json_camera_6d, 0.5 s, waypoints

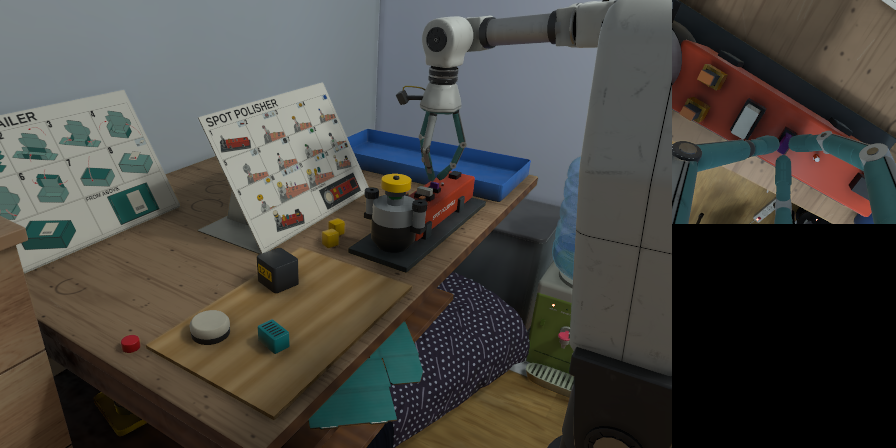R 219 -110 1226, 0 90 44, 56 -36 75, 11, tips 0 -12 199, 10 6 200, -11 5 200. Base. Camera 1297, 0 -90 -44
{"arm": {"position": [0.219, -0.110, 1.226], "rotation": [-0.830, -0.247, 0.500, 0.557, -0.360, 0.748], "gripper": 0.011, "thumb": [0.000, -0.012, 0.199], "index": [0.010, 0.006, 0.200], "middle": [-0.011, 0.005, 0.200]}, "base": [0.000, 0.000, 0.000]}

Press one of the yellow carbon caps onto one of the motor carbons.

{"arm": {"position": [0.125, -0.111, 1.192], "rotation": [-0.756, -0.289, 0.587, 0.654, -0.324, 0.683], "gripper": 0.040, "thumb": [0.000, -0.026, 0.199], "index": [0.022, 0.013, 0.200], "middle": [-0.023, 0.013, 0.200]}, "base": [0.000, 0.000, 0.000]}
